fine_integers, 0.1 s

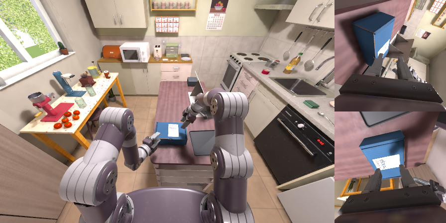R 523 -112 1056, 3 38 -93, -100 6 -1, 50. L 435 58 1026, 82 -47 -31, 34 -2 94, 40. Base. Camera 25 -1 1643, 72 0 -69, -1 -100 0
52254,-11169,105611,-19465,20578,3717,5019,43471,5801,102607,15909,10967,6056,3989,0,0,0

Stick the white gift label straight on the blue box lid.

done
